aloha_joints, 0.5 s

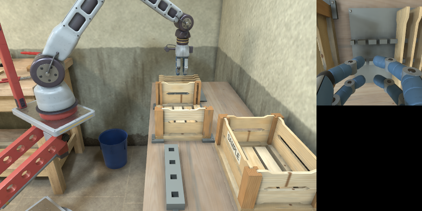R joints 35 35 89 6 55 -72, 815 -336 150, 7 5 -100, 82 56 9, 12, tips 18 -14 146, 18 14 146, -18 15 147, -18 -15 147. Torso joints 377. Base. Camera -168 -869 522, 73 51 -46, 57 -82 -1
[0.606, 0.610, 1.545, 0.102, 0.958, -1.262, 0.10, 0.018, -0.014, 0.146, 0.018, 0.014, 0.146, -0.018, 0.015, 0.147, -0.018, -0.015, 0.147, 0.377, 0.000, 0.000, 0.000]

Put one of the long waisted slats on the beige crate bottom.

[0.473, 0.769, 1.399, 0.111, 0.928, -1.134, 0.10, 0.018, -0.014, 0.146, 0.018, 0.014, 0.146, -0.018, 0.015, 0.147, -0.018, -0.015, 0.146, 0.377, 0.000, 0.000, 0.000]
